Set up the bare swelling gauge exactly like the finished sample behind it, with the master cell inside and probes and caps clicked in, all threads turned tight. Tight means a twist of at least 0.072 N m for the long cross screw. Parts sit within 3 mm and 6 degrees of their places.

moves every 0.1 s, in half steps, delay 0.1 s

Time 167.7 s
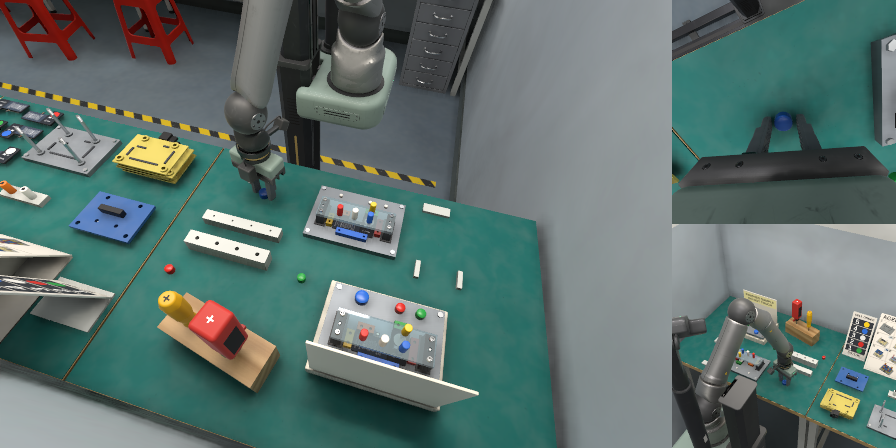C556 R465653376500600500586500449035e496517412

R500500500500500500487
hold
hold
R500502500
R504492501
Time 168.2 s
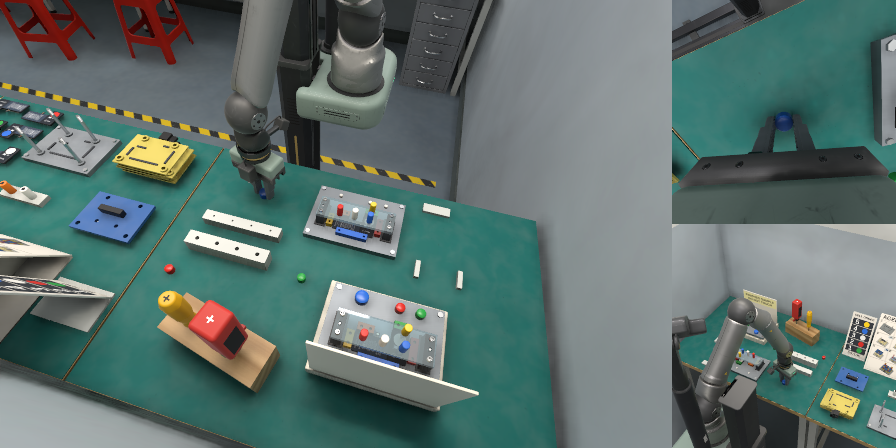C556 R465653376500600500586500449025e496517412

R513474499
R537460499
R570458497
R591458494
R598458494
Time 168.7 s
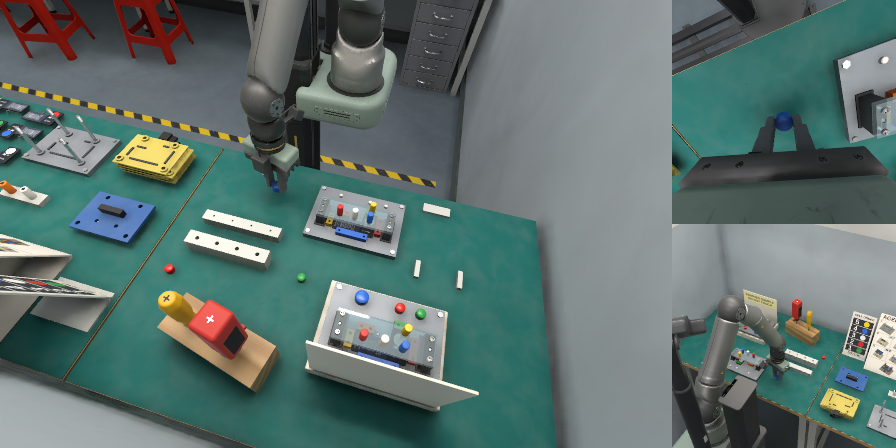C556 R476645376500600500586500449025e504512416

R600460495
R601460494
R595474495
R587496496
R568522496
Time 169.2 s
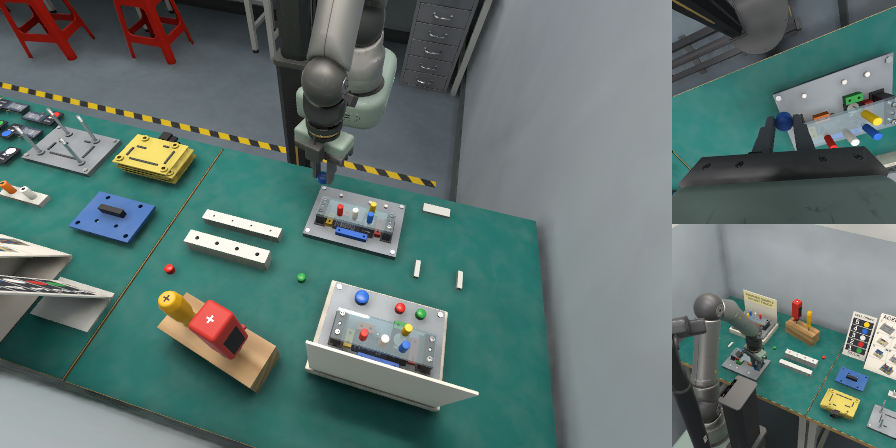C556 R503636374500600500586500449025e520505426

R544542496
R521548497
R509542501
R503528502
R500512500
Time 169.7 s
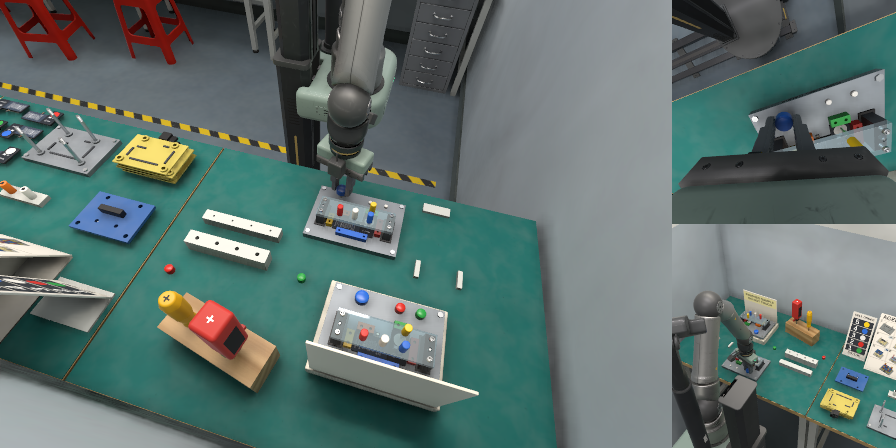C556 R511646374500600500586500449025e524509419

hold
hold
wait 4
R500506500
R500510500
R500512500
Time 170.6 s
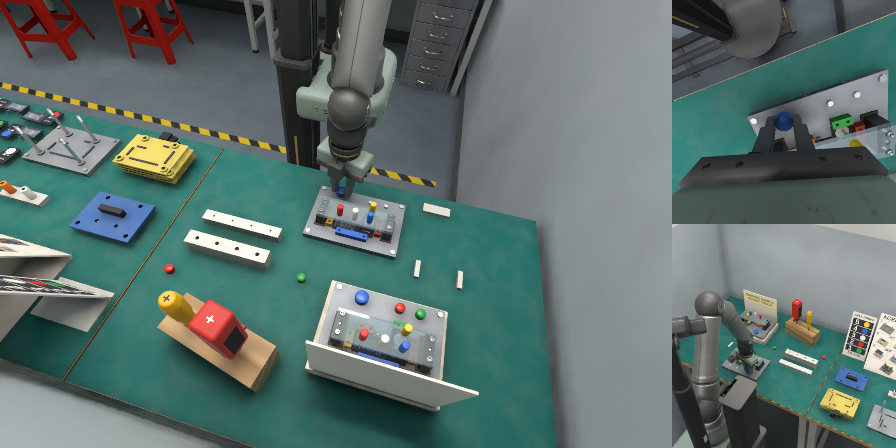C556 R511647374500600500586500449025e523510417

R500510500
R500506500
hold
hold
R500502500500500500490
R500502500500500500490
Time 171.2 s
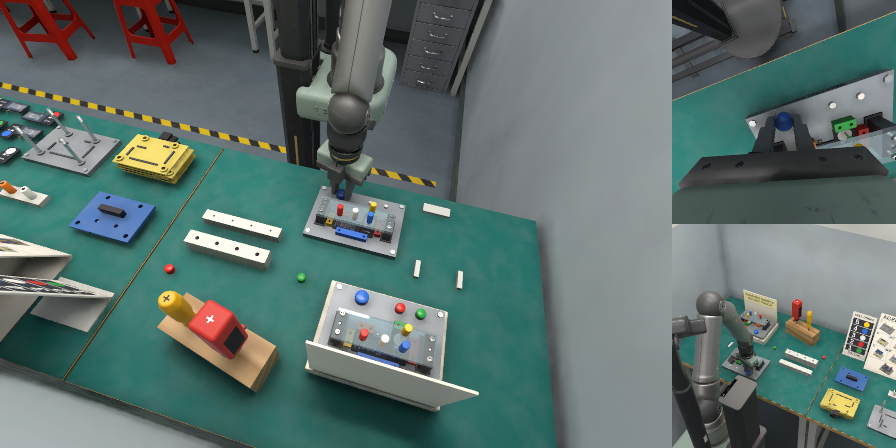C556 R511649373500600500586500449025e523511415

R500502500500500500490
hold
R500506500
R500514500
R500518500
hold
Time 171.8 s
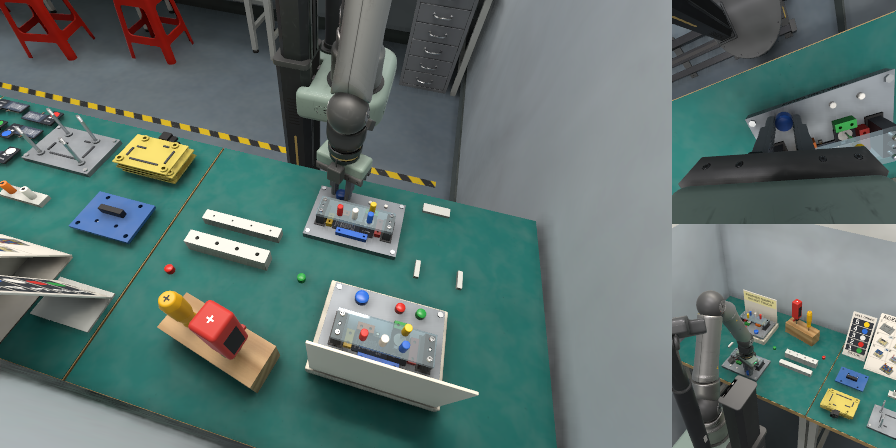C556 R511649373500600500586500449025e523511415

R500510500
R500500500
R500496500
R500494500
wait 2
R500494500502500501510
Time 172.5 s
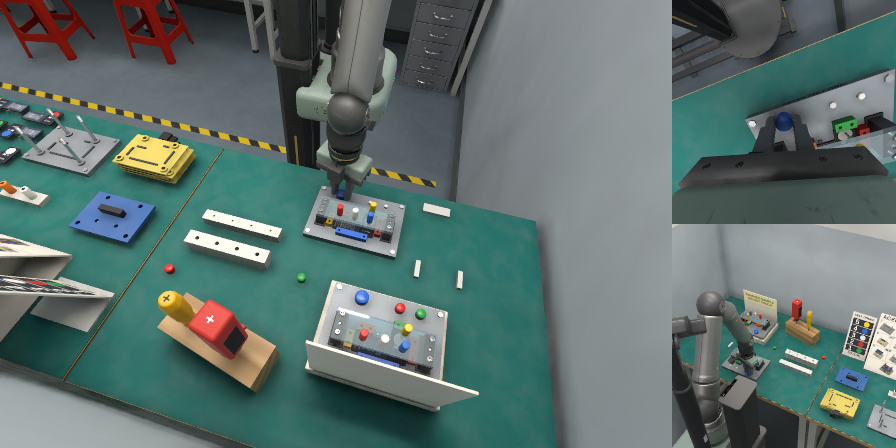C556 R511649373500600500586500449024e523511415

R500494500502500501507
hold
R502500501500500500500
R500488500
R500464500
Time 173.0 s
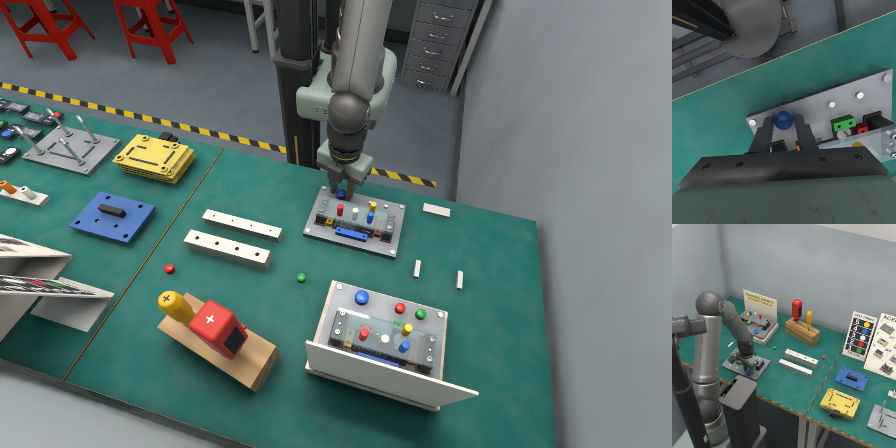C556 R511648373500600500586500449031e523511416

R484446492
R459440479
R433454464500500500496e469494510
R412478452
R399500446
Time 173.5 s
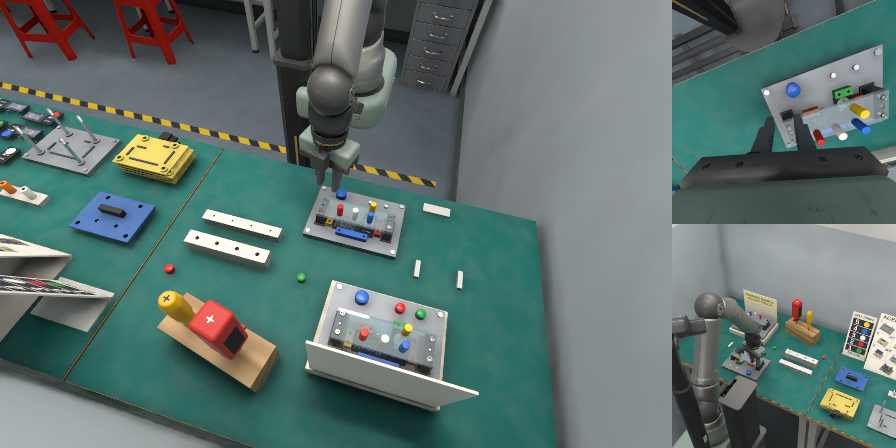C556 R500635368500600500586500449027e520506423

R397510442
R396514443
R396514443
R394514442
R394514442
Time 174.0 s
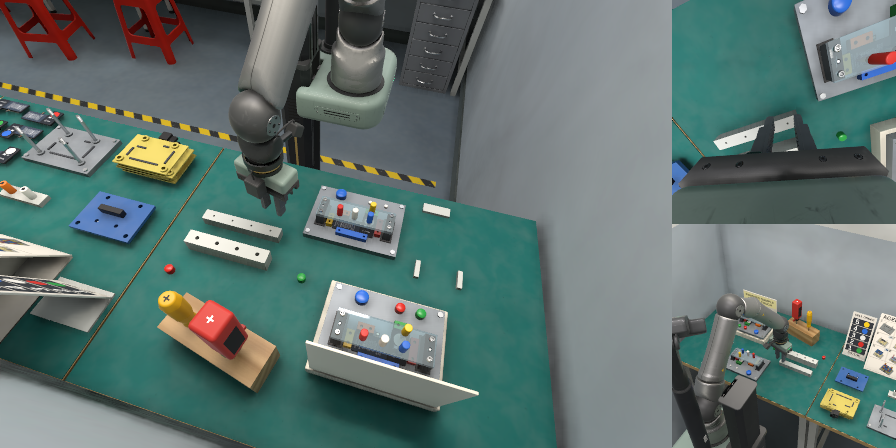C556 R472638352500600500586500449027e508516409

R396514443
R396514443
R394514442
R394514442
R398514443
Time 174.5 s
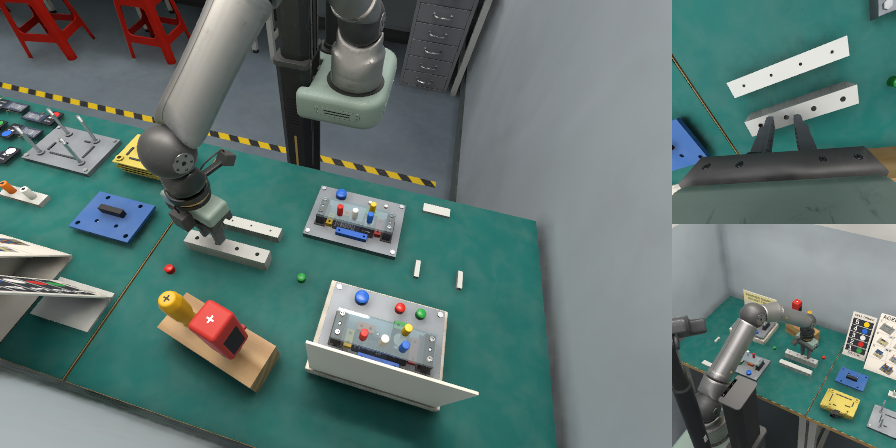C556 R442642336500600500586500449027e491533397

R402516445
R421522456
R452530475
R482526488
R493514495
